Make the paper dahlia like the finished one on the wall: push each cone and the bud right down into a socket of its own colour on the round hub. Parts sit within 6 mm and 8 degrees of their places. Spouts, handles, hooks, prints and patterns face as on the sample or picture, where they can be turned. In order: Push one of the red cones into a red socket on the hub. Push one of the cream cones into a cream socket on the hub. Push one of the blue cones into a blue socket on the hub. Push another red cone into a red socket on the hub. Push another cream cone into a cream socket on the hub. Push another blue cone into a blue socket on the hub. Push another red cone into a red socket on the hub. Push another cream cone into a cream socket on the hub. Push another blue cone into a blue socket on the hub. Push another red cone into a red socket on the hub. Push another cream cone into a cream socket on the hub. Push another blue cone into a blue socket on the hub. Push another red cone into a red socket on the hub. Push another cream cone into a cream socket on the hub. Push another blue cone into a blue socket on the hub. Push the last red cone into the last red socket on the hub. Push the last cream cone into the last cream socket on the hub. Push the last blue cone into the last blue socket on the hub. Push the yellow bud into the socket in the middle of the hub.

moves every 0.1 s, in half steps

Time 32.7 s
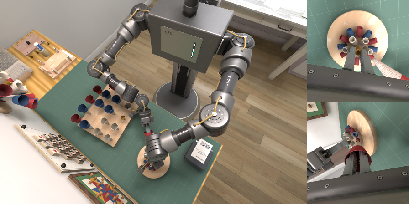C566 R479708286514551415494586551009e409664375 L483713256488599490448502585014e545630286

R496508498
R496504505502502501497
R495502507
R495502507 L496504509
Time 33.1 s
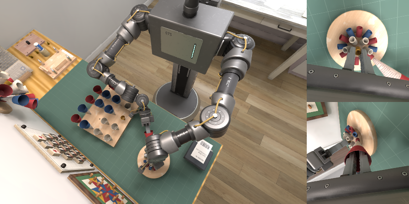C566 R479708286513551415494586551008e408665375 L483713256488599491448501585014e545630286

R495502507
R497498503500500500497
R498498499
R500500500
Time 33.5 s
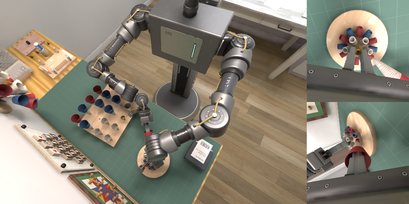C566 R478708287513552415494586551000e408664376 L483713256488599492448501586014e545630286

R502500501 L498502506
hold
R500500500
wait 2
R497494512e493488501 L499502502500500500510
R495484526e485486509 L500498500500500500507
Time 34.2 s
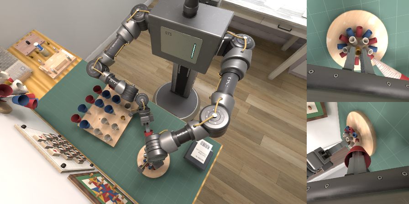C566 R478708288513552415494586551000e408664376 L483713256488599492448501586018e545630286

R491472546e476484520
R485462565e466474529 L500494500
R469456572504502500500 L502494501
R450456564512504498500 L503498499
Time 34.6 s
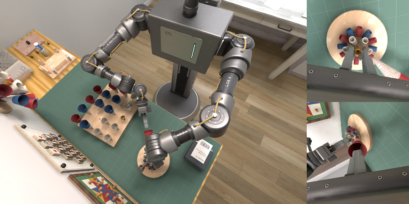C566 R474700300513553416495585552000e401657381 L483712257488599492448501586021e545630286

R430462546521508496500 L502492496
R414470532530512496500e474376510 L500482496500504500500
R405476518537514496500e478386515 L500480496500516500500
R403478508538516497500 L501488498500530500500
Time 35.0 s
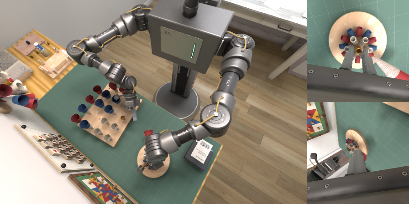C566 R457693308509567427501574568000e394635385 L483709256488599492453501588021e545628286

R404482500538516499500 L500496500501544498500
R405486493537518501500 L499500502501558498500e494484504
R407488488537518501500 L499500502501564498500
R410488482535518500500 L501498503501566498500
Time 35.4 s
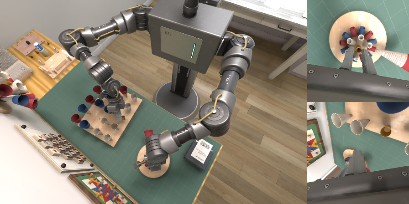C566 R436690307501585447512552584000e393623387 L483709256487599498492501600021e544625286

R409490478534518502500 L501500503501566498500
R410496476533516504500e533464460 L501500503499564497500
R410498472533516504500e549448447 L499500502499562497500
R411500468531518505500e565446437 L502500501501556498500
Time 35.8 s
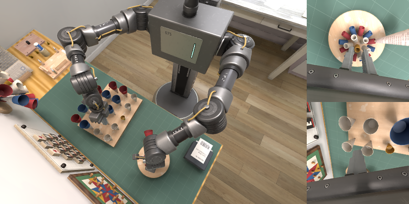C566 R416689302495596471523529593000e401614378 L483709256489599504540501592021e540623289

R417502466522514505500e561470439 L502500501501540498500
R427508468512508503500e547504448 L502500501500524500500
R452516479506504502500e526518470 L499500502500512500500
R478520490e513512484
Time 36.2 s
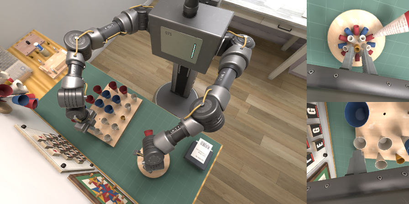C566 R401690295492598483530518594000e411612368 L483709257491599507559500581021e538622290

R493514497e505506493 L500498500498500499500
Re497506501
hold
hold
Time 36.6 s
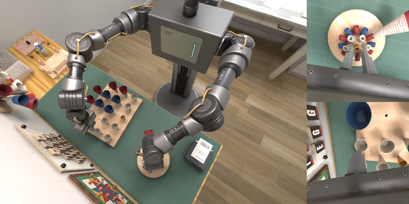C566 R400692295491598483529519594000e411613367 L483708257491599506559500581021e537622291

R500506500 L498504499
R502510501 L496508498
R502520501 L496512498
R502532501 L497516501
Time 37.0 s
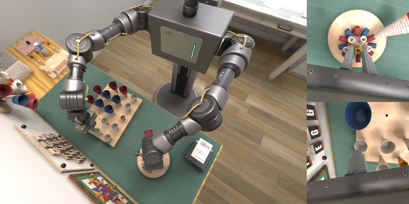C566 R401694295491598483529519594000e411615367 L483710256491599506559500581021e536623291

R499540502 L499516502
R499542502499500502500 L499512502500500500494
R500542500 L500506500
R500538500
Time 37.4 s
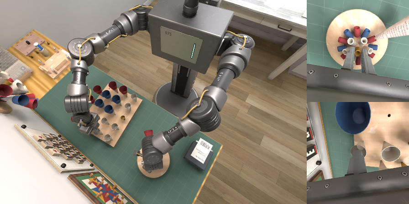C566 R400704295491598483529519594000e410620366 L483713256491599506559500581015e536625291

R502530501 L500502500500500500495
R501518498500500500510
R500510500500500500508 L500502500500500500495
L500502500500500500504
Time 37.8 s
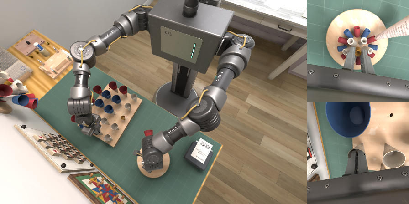C566 R401708295491598483529519594005e410623366 L483713256491599506559500581015e536625291

R500504500
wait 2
R500502500
R500492500
R500476500
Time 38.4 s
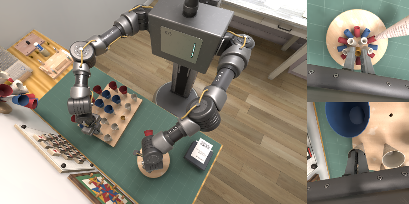C566 R401708295491598483529519594004e410623366 L483713256491599506559500581015e536625291

R503446499
R507424499
R520412494500498500500
R535412489500496500500e525438493
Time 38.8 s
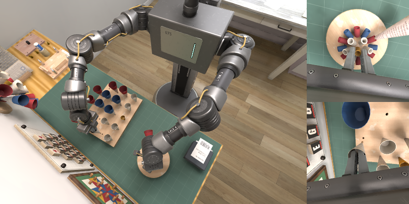C566 R403693295491598482529520594004e411614367 L483713256491599506559500581015e536626291

R555416485495494496500e518438504
R571426483489492491500e504446515
R582442483483490488500e489464526
R593454482479488484500e482480527
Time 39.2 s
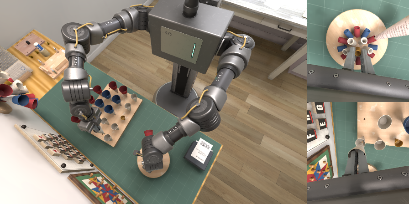C566 R417677291497597474524526594004e413603369 L483713256491599506559500581015e536626291

R598468480477488483500
R602480477475488483500
R603494475475488483500
R603506473474488484500
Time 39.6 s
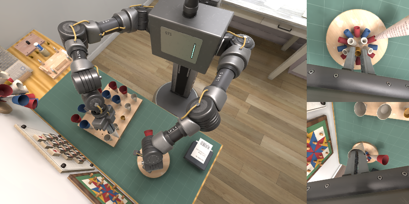C566 R440672286512590458520540590004e409605373 L483713256491599506559500581015e536626291

R598518471476490485500
R595530467478490486500
R588544464485492489500
R579552460490496493500
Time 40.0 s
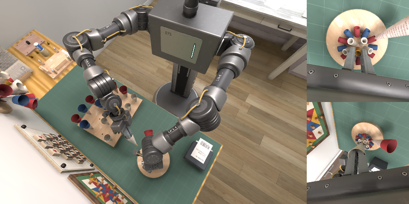C566 R460678279523581446518551584004e410615368 L483713256491599506559500581015e536626291

R558560462
R539564467
R522550475
R513530486
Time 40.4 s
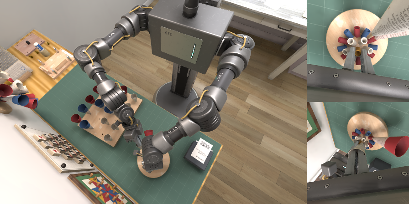C566 R470690272524579444518553583004e417624360 L483713256491599506559500581015e536626291

R504516495
R501504498
hold
hold
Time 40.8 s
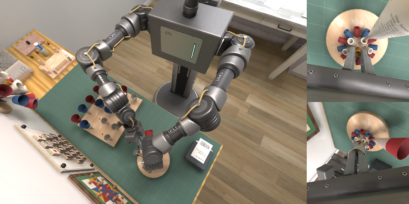C566 R471692271524579444518553583004e418626359 L483713256491599506559500581015e536626291

R500504500501500498500
R503506499502500496500
R504510495
R505514493
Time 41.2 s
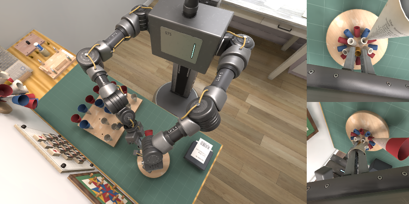C566 R471694271525579445519552583004e418627359 L483713256491599506559500581015e536626291

R505516493
R505516493
R506516492
R508518492
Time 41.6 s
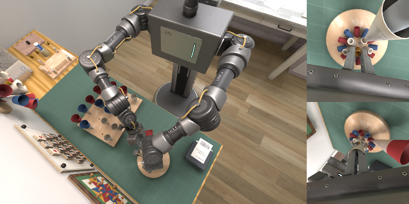C566 R472697269525579445519552583004e420629358 L483713256491599506559500581015e536626291

R508516492
R505514493
R505514493
R505514493
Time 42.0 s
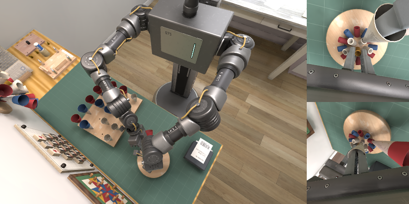C566 R473699268525579445519552583004e421631357 L483713256491599506559500581015e536626291

R505514493
R508520492
R508522491
R508526491
R508526491
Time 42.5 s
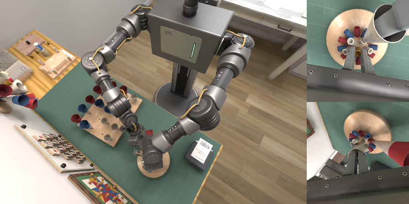C566 R473699268525579444519553583004e421632357 L483713256492600505559501581015e535626291

hold
R507520494
R503514497503500499500
R503508499e501496498
R502502501502500501497
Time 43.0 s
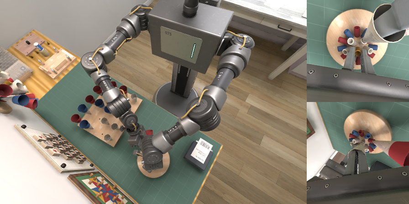C566 R473699268525579444520553583004e421631357 L483713256491599505559501581015e536626291

R501500503
hold
R501500503501498498504
R500498500501500498490
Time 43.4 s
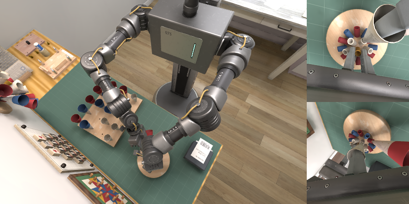C566 R473699268526579444519552583000e421631357 L483713256491599506559500581015e536625291

hold
hold
hold
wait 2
R496488505
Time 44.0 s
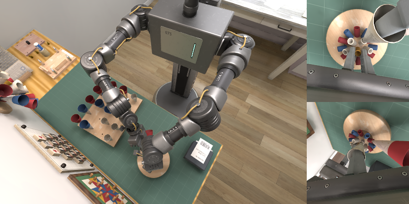C566 R473699268526579444520552583000e421631357 L483713256491599506559500581015e536625291

R490474513
R478458525
R466448538
R448450554506498502500
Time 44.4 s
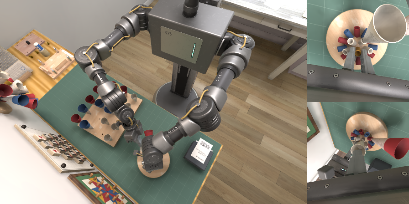C566 R468690274525579444520552583000e415625362 L483713256491599506559500581015e536625291

R435464568510498507500e452452549
R425476576519500511500
R424486580529498513500
R420490583533498514500
